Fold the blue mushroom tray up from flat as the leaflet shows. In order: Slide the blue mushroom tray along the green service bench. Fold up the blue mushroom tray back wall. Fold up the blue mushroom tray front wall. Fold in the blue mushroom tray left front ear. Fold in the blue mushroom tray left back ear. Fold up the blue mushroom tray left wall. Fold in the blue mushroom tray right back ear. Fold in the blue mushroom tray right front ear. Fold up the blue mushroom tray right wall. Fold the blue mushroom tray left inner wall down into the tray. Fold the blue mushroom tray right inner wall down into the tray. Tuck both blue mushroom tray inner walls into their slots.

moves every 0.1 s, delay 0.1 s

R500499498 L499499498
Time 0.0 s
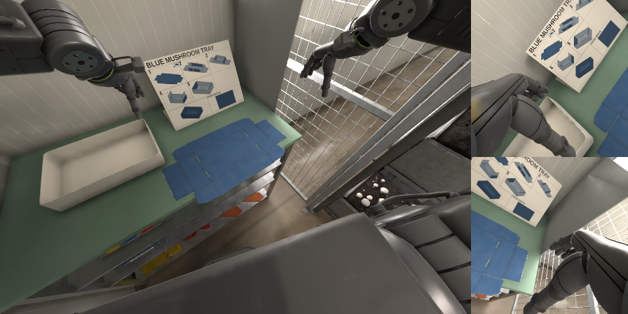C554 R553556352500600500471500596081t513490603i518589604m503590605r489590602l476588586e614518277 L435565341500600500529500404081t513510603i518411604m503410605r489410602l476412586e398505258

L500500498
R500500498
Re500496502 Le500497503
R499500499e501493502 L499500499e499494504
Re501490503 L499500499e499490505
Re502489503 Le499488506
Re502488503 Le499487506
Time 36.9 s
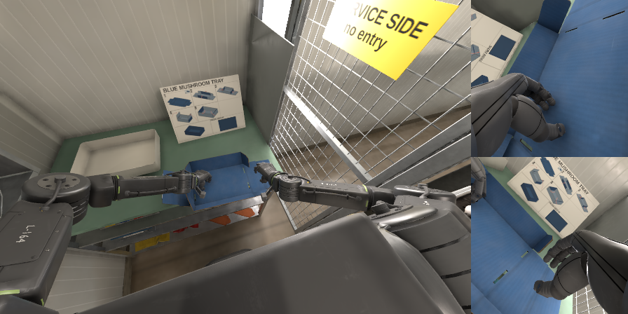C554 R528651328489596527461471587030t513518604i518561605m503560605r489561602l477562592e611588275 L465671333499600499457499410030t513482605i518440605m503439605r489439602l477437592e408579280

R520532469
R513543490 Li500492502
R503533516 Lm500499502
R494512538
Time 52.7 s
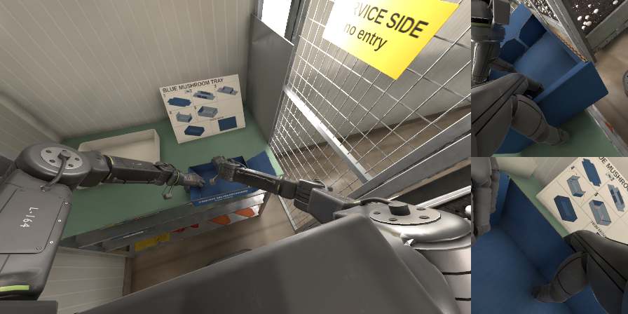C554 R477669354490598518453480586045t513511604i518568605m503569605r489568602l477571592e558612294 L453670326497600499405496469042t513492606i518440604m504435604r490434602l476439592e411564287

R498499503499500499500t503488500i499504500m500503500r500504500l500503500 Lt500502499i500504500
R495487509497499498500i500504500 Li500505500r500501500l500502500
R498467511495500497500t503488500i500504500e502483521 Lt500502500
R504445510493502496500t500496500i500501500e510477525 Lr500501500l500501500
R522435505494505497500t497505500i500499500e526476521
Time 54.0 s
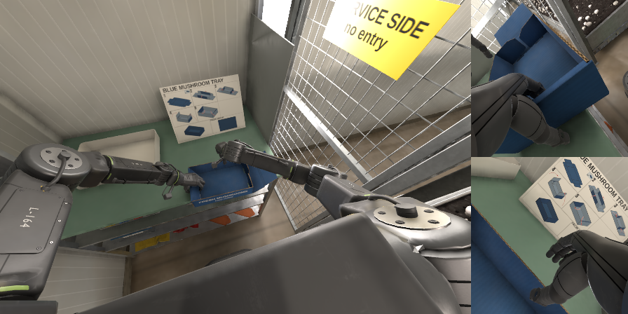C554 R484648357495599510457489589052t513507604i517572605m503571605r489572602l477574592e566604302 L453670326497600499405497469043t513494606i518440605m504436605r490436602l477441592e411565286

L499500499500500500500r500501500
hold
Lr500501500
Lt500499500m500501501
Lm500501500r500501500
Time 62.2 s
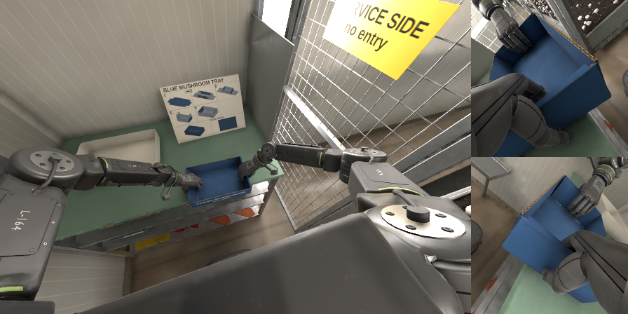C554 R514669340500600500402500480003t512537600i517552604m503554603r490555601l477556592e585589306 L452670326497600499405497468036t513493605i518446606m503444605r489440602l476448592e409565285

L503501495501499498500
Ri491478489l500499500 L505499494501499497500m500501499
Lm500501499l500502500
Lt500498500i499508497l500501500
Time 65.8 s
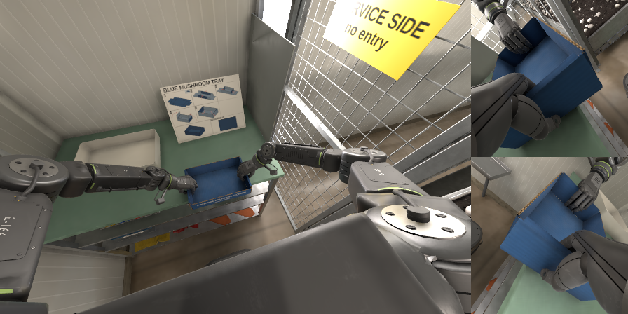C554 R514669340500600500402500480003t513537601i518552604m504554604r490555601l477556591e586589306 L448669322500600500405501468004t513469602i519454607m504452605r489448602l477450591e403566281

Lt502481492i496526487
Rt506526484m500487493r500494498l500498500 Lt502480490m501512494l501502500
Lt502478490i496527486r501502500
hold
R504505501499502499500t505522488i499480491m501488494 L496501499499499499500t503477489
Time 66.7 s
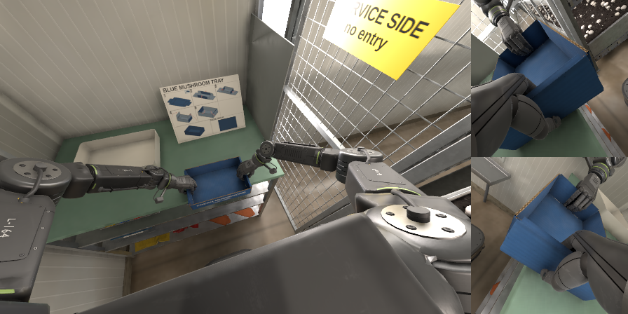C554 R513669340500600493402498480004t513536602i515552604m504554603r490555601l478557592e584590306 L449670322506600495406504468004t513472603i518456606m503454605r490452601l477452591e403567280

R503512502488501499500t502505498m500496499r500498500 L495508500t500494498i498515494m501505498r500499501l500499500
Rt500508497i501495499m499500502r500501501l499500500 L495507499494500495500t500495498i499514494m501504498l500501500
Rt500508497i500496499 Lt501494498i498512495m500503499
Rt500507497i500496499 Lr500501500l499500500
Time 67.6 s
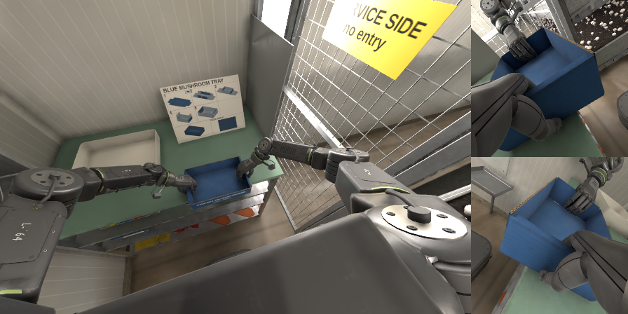C554 R513670341500599483402497479006t514534602i517552604m503554604r490555602l477557592e577592309 L448670323515598486406510468005t513473603i519456606m503455604r490452602l477453592e405575280

L496507499497499496500t501496499
R504509501 L495508499497499493500m501502500
L495508499497499492500e501521491
L494508499496499493500e502521491
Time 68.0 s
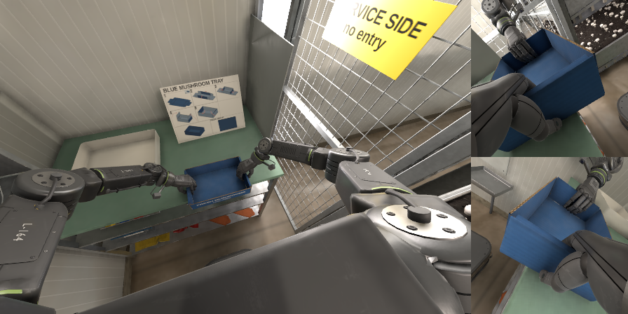C554 R513670341500599483402497479006t514534602i517552604m503554604r490555602l476557592e577592309 L449670324518597486406513469005t513474603i519457606m503456604r490452602l477452592e405576280

L494509499496499494500
hold
hold
hold
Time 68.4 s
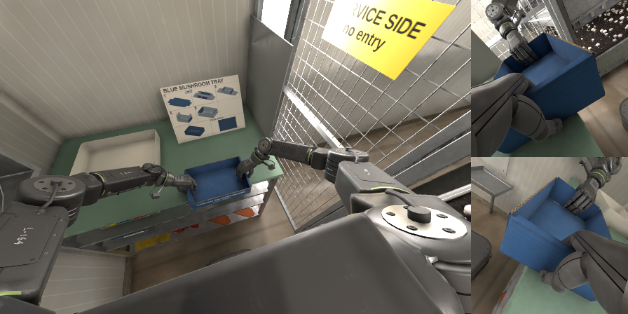C554 R512670342500599483402497479006t514534602i517552605m503554604r490555602l476557592e577593310 L449671324521597486406516470005t513475603i519457606m504456604r490452602l477452592e405579279

hold
R501504504503503499500 L497503502501496510500e493489501
R498499508510503500500 L499498507506495521500e492472507
R494499521512503501500 L496497521509495520500e497479508
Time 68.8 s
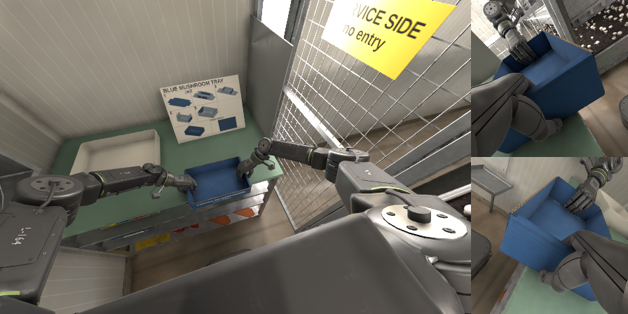C554 R512670342501599485402498480006t514534602i517552605m503554604r490555602l476557592e577592309 L448671324516598488405512470005t513474603i519457606m504456604r490452602l477452592e404578278

R491499534511502502500 L491497533510497511500
R491499537508502502500 L490497536508499503500
R493499531 L491498530
R496499519 L494498518
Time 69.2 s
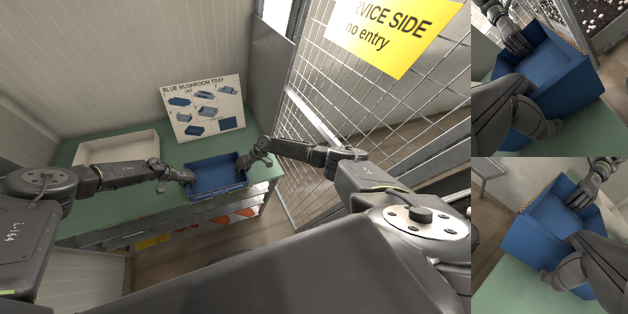C554 R510670350499600497402498481006t514535602i518552605m503555605r490556602l476557592e575592309 L446670333503600498405502467006t513475603i519458606m504456605r490452602l477452592e406574279

hold
Rt500505499 L498499503
hold
R501499500501500500500
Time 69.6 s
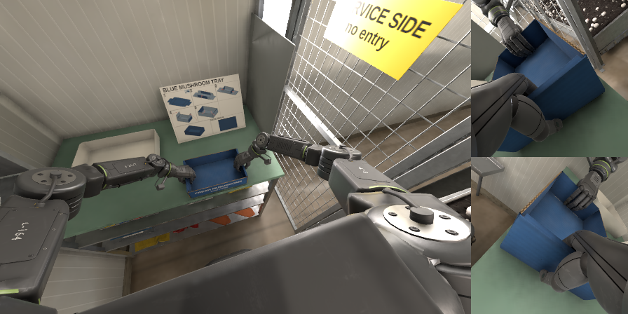C554 R509670353499600498402498481006t514535602i518552605m503555605r490556602l477557592e573592310 L446670335503600498405502467006t513475603i519458606m504456605r490452602l477452592e407575279

Rm500498499
Rt500504499i500496499 L499499499501500501500t501495499i498506498m500502499
R501498500502501500500t500501500i500499500m500499500r500499500 L500498499502499501500t500498500i499502500m500501500
R500497499502502500500t500499500i500501500m500501500r500501500l500501500 L500497498502498501500t500501500i500499500m500499500r500499500
R500497499t500499500i500501500m500502500r500502500l500502500 L500497498t500501500m500498500r500498500l500498500
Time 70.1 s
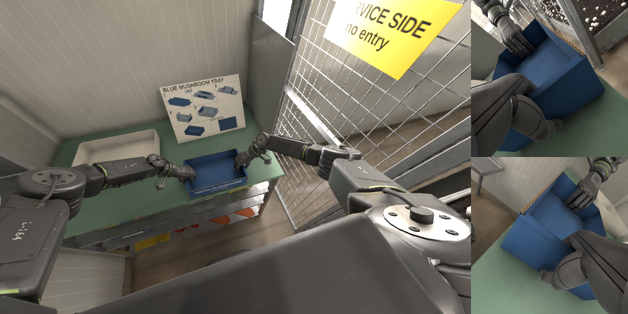C554 R509670353499600498402498481007t514534603i518553605m503555605r490556602l477557592e573592309 L446670335502600499406502467006t512476603i518458606m504456605r490452602l477452592e407575279

R500495499502502500500t500498500i500502500m500502500r500502500l500503500 L500495498502498501500t500502500i501498501m500498500r500497500l500497500
R500485499505504500500t500497500i500502500m500503500r500503500l500503500 L498485499504496503500t500502500i500497501m500497500r500497500l500496500
R498470498508507501500t500491501i500506500m500505500r500505500l500505500e524482501 L497471498506494504500t501506500i500492501m500493500r500494500l500493500
R494450497503508505500t499484501i500511500m500511500r500510500l500509500e528476502 L501450499504492498500t501511501i501482499m500486500r500490500l499489500
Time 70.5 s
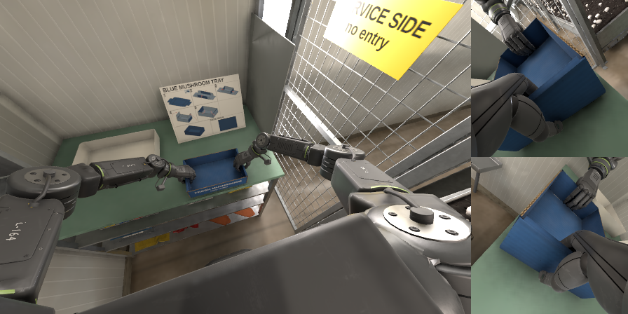C554 R510667353499600502401499484013t514532603i518556605m503558605r490560602l477561592e578590309 L445667335500600502407501464012t512478604i519455606m504453605r490449602l477449592e404570279

R491434493496509511500t499479501i500516500m500515500r500513500l500514500e529474501 L507434498501491489500t500516501i499478499m500483500r500489501l500487501
R493427480490511517500t499483501i500511500m500511500l500510500 L514427487500489480500t500517500i499480498m500482500r500487501l499483500
R498429465487515522500t500489500m500504500r500504500l501504500 L518429472500486475500t500511500i499486499m500487500r500488500l500488500
R506439446488517524500 L521439451502483473500t500504500
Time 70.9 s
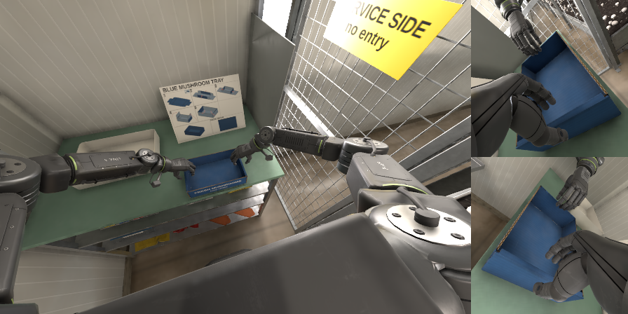C554 R507648351488599500401488495048t512511604i518571605m503572605r490572602l476575592e590582307 L448648334510599505412512455050t513495604i518433606m504433605r490435603l476431592e393557272

R512452432490518524500l500499500 L523451436504482474500t500498500l501497500
R514467432493516521500l499501499 L520466435505483478500t500496500
R513479442496513516500t500499500l500501499 L516478445505486484500t500496500r500499500
R509490463497509510500l500501500 L509489464503491490500l500499500
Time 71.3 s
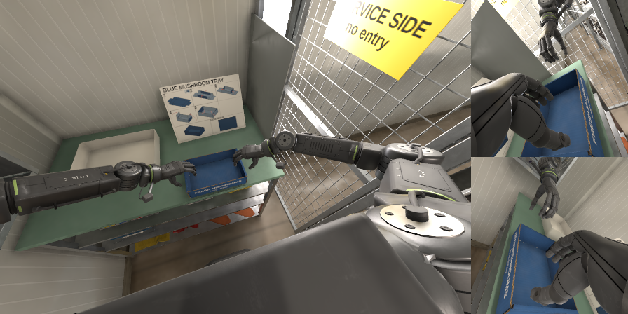C554 R509634334466594495406467513051t513508604i518571605m503572605r490572603l477574592e604577297 L455634319532594512425533442055t513496604i518428605m504428605r490429602l477426592e382558257

Rl500499500 Ll500500499
hold
Rl500499500
Ll500500499
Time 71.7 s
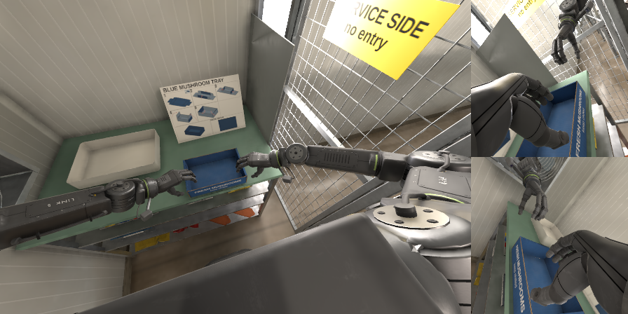C554 R511632326458591496411460521051t513507604i518571605m503572605r490572603l477573592e610575291 L457632311538591517433540437053t513493604i518428605m504428605r490428602l478428592e378563247

Ll500500499
R500499497 Ll500500499
Ll499496499
L500499498
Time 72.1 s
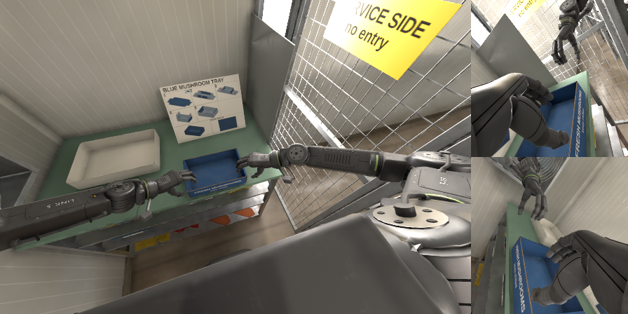C554 R511632326458591496411460521051t513507604i518571605m503572605r490572603l477574592e610575290 L457632311539591517433540437052t513493604i518428605m504428605r490428602l478431593e377563246

L500499497
Ll500500499
L500499497501500500500l500500499
hold
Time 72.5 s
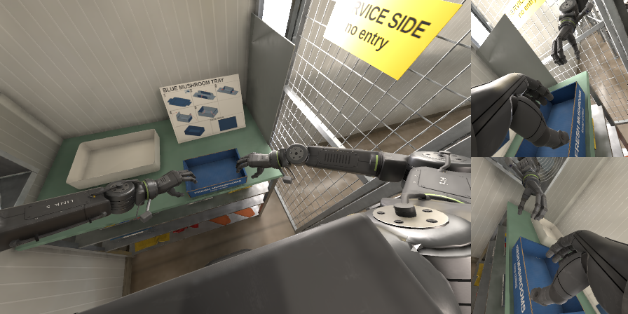C554 R511632325458591496411460521051t513507604i518571605m503572605r490572603l477574592e610575290 L457631310539591517433540437052t513493604i518428605m504428605r490428602l478429593e377563246

L500500499l499496499
hold
hold
Ll500500499
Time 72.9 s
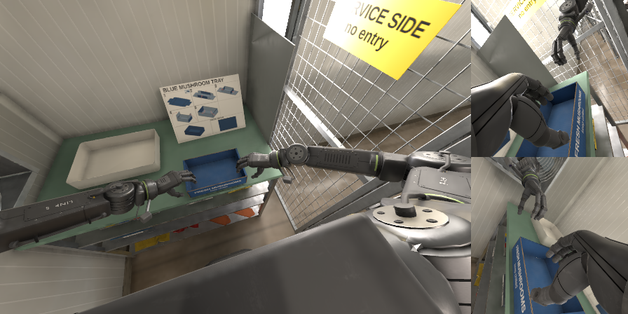C554 R511632326458591496411460521051t513507604i518571605m503572605r490572603l477574592e610575291 L457631310539590518433541438052t513493604i518428605m504428605r490428602l478429593e377564246

Ll500500499
hold
Ll499495499
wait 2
Ll500499499
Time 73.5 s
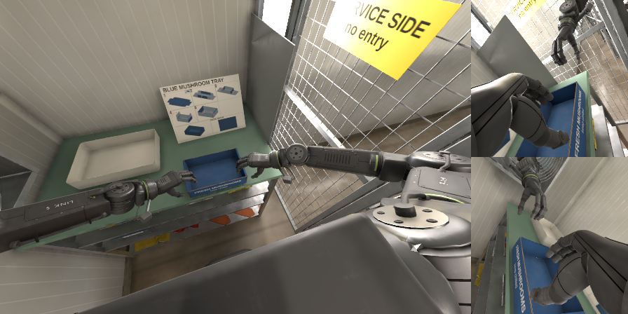C554 R511632326458591496411460521051t513507604i518571605m503572605r490572603l477574592e610575291 L457631310539590518433541438052t513493604i518428605m504428605r490428602l478428593e377564245

Ll500500499
hold
hold
hold
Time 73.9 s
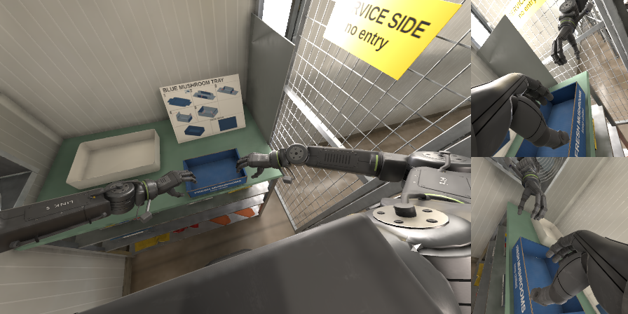C554 R511632326458591496411460521051t513507604i518571605m503572605r490572603l477574592e610575290 L457631310539590518433541438052t513493604i518428605m504428605r490428602l477427591e377564245

hold
hold
hold
hold
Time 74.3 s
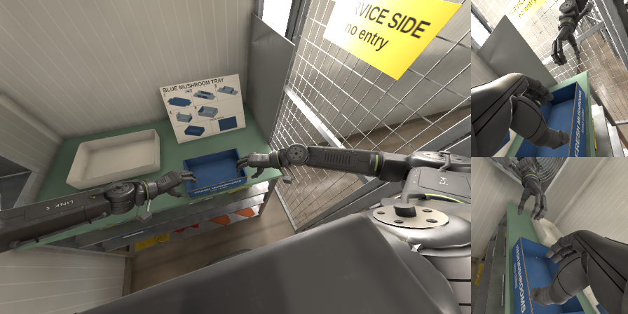C554 R511632326458591496411460521051t513507604i518571605m503572605r490572603l477574592e610575290 L457631310539590518433541438052t513493604i518428605m504428605r490428602l477427591e377564245

done
